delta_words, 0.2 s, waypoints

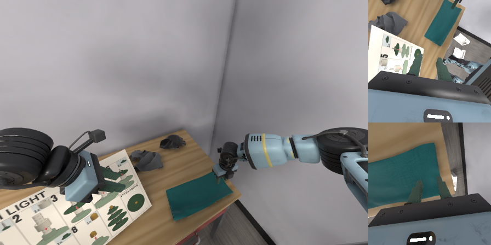R 195 610 360, 0 100 0, 94 0 35, 36. L -191 338 193, 37 88 30, 65 -1 -76, 36. Base. Head -6 34. Camera 1452, 0 57 82, 100 0 0

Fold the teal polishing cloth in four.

R down 4 L right 0 B500500500
